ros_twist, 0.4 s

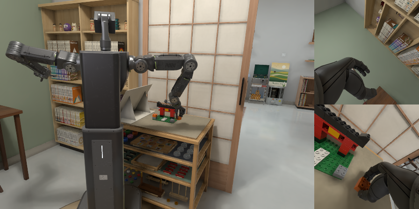R 274 -506 79, 0 -1 -100, 71 -70 0, 26, tips 13 19 104, 20 58 105, 6 57 105, -8 35 48, -18 34 44. L 440 600 346, 54 45 -71, -54 -45 -71, 41, tips 13 -12 104, 20 -66 105, 5 -66 105, -8 -33 55, -18 -33 50. Base. Camera -1232 -242 578, 97 -6 -25, -5 -100 3

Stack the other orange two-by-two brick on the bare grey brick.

right_twist: {linear: {x: 0.104, y: 0.078, z: -0.029}, angular: {x: 0.00, y: -0.01, z: 0.47}}
right_gripper: {position: 0.011}
right_thumb: {thumb_x: -0.002, thumb_y: 0.001, thumb_z: 0.000}
right_index: {index_x: 0.000, index_y: 0.000, index_z: 0.000}
right_middle: {middle_x: 0.000, middle_y: 0.000, middle_z: 0.000}
right_ring: {ring_x: 0.000, ring_y: 0.000, ring_z: 0.000}
right_little: {little_x: -0.001, little_y: 0.002, little_z: -0.002}
left_twist: {linear: {x: 0.001, y: 0.001, z: -0.001}, angular: {x: 0.00, y: 0.00, z: 0.00}}
left_gripper: {position: 0.041}
left_thumb: {thumb_x: 0.000, thumb_y: 0.000, thumb_z: 0.000}
left_index: {index_x: 0.000, index_y: 0.000, index_z: 0.000}
left_middle: {middle_x: 0.000, middle_y: 0.000, middle_z: 0.000}
left_ring: {ring_x: 0.000, ring_y: 0.000, ring_z: 0.000}
left_little: {little_x: 0.000, little_y: 0.000, little_z: 0.000}
cmd_vel: {linear: {x: 0.000, y: 0.000}, angular: {z: 0.000}}
